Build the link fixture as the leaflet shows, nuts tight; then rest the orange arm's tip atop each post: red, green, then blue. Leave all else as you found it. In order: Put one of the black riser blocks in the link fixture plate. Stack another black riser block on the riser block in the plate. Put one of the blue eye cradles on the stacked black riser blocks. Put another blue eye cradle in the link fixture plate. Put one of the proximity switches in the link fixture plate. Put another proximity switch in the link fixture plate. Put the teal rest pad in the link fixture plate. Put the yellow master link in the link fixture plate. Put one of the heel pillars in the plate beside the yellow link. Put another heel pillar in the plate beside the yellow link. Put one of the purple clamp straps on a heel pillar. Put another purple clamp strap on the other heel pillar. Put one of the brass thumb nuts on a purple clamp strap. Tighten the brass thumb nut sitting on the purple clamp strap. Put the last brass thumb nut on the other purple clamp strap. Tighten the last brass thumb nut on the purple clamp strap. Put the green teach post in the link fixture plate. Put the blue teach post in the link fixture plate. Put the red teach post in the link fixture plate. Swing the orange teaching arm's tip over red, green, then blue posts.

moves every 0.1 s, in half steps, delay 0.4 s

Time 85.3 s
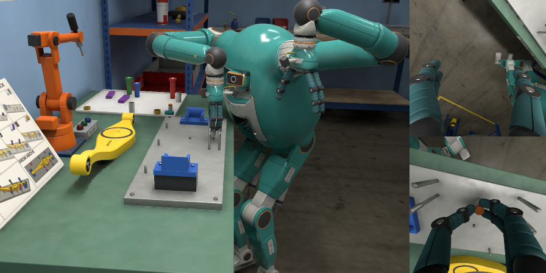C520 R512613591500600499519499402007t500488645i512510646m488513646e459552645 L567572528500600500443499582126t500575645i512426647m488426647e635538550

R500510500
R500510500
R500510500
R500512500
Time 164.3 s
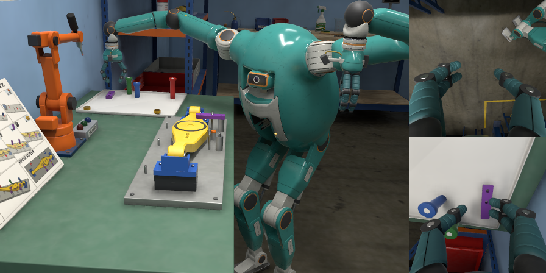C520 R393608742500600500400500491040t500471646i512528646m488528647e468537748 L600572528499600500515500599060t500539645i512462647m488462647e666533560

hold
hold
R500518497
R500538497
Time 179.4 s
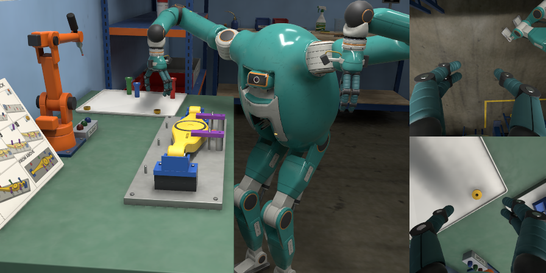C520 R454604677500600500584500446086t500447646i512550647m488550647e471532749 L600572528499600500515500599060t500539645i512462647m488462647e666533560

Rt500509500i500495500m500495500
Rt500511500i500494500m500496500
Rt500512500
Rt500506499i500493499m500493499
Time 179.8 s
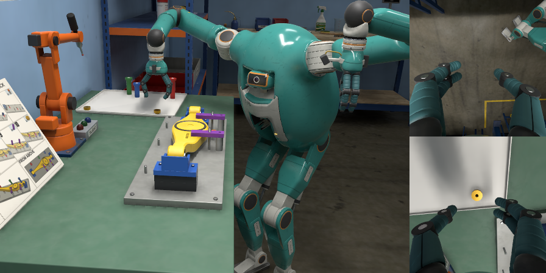C520 R453608677500600500599500487066t500454646i512537647m488535647e469534748 L600572528499600500515500599060t500539645i512462647m488462647e666533560

Rt500503500i500498500m500499500
Rt500506498i500496499m500496499
Rt500502500i500501500m500502500
R500504500
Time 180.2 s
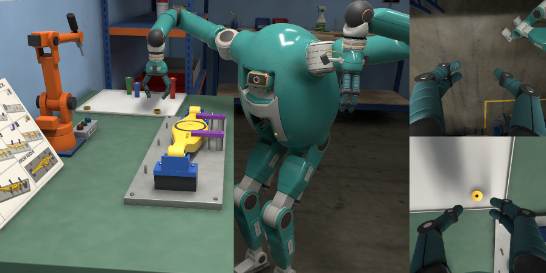C520 R453609677500600500599500490046t500466646i512529647m488529647e469534748 L600572528499600500515500599060t500539645i512462647m488462647e666533560

R499518501i500502500
R499536501
R496558501
R496570501
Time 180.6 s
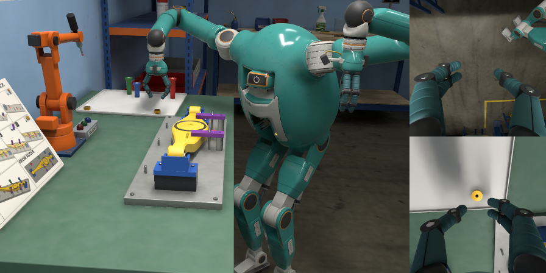C520 R453609677500600500599500489036t500472645i512525646m488525646e469534748 L600572528499600500515500599060t500539645i512462647m488462647e666533560

R499554501
R501534501
R500516500
R500508500
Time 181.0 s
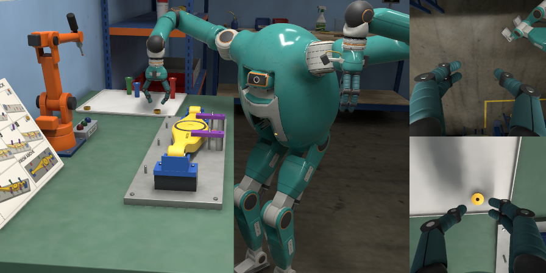C520 R453616677500600500599500489039t500471645i512527646m488527646e468536747 L600572528499600500515500599060t500539645i512462647m488462647e666533560

hold
hold
hold
R500502500t500508500i500492500m500492500
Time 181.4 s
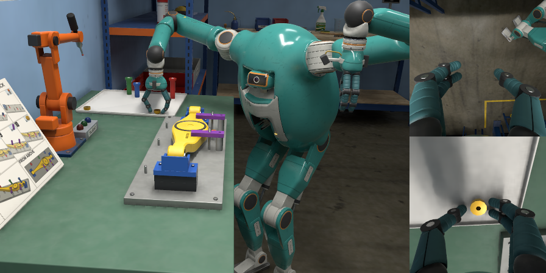C520 R453625677500600500599500489040t500471645i512527646m488527646e466540746 L600572528499600500515500599060t500539645i512462647m488462647e666533560

Rt500512500i500488500m500489500
Rt500512500i500488500m500489500
Rt500502499i500499499m500499499
Rt500507497i500495498m500496499
Rt500513494i500489496m500492497
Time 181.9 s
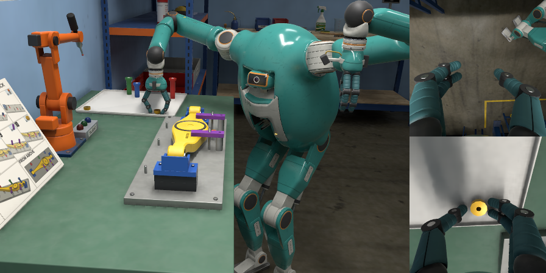C520 R452625677500600500599500489033t500474646i512524647m488524646e465540746 L600572528499600500515500599060t500539645i512462647m488462647e666533560

Rt500516493i500486495m500489496
Rt500515494
R500494500500498500500i500486495m500489496
R503480497500496500500t500514495
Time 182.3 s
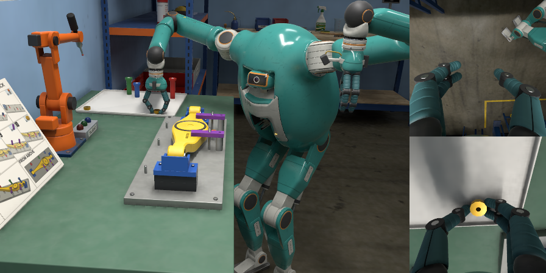C520 R452626677500600500599500489022t500480645i512520646m488518646e465540746 L600572528499600500515500599060t500539645i512462647m488462647e666533560

R515462481500484500500m500490497
R533446463500464500500
R551442444500446500500
R565444427499430499500
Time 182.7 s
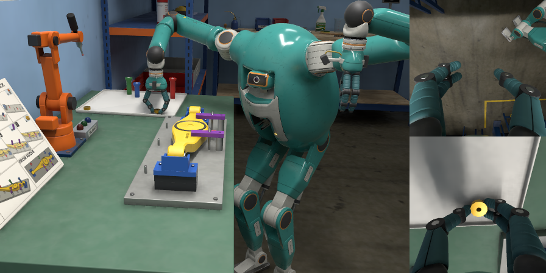C520 R453625677500600500600500490019t500482644i512519646m488517645e466540746 L600572528499600500515500599060t500539645i512462647m488462647e666533560

R573448418499420499500e449542423
R576450415500418500500e444540402
R576456415501420499500e448534384
R576462415501418499500
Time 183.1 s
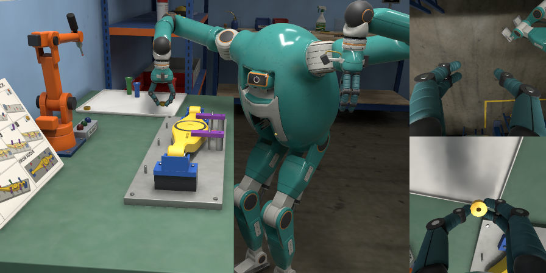C520 R461613668500600500598500522019t500481644i512519646m488516646e463541743 L600572528499600500515500599060t500539645i512462647m488462647e666533560

R576470415499418499500
R578482416499418499500
R578490416500420497500
R579494418500420497500e513510365
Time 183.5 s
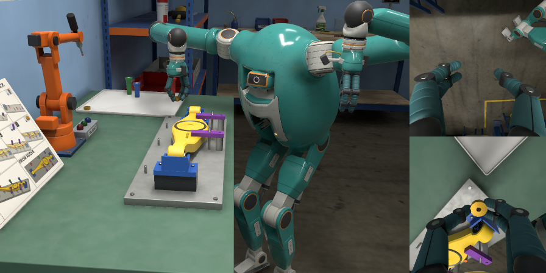C520 R478603649500600500566500575019t500481644i512519646m488517646e452549722 L600572528499600500515500599060t500539645i512462647m488462647e666533560

R575496422499422499500e523484381
R571498426499428499500e530482393
R555502442499444499500e529496417
R535504464497464500500
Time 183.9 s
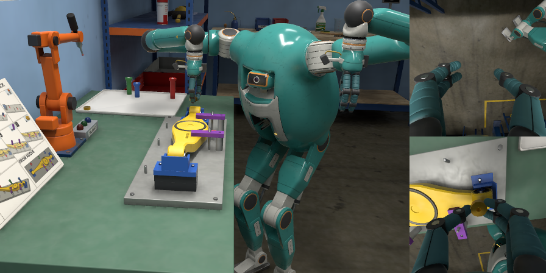C520 R496599630500600501509499600019t500481644i512519646m488517646e448555690 L600572528499600500515500599060t500539645i512462647m488462647e666533560

R517506483499480499500
hold
R501500499
hold
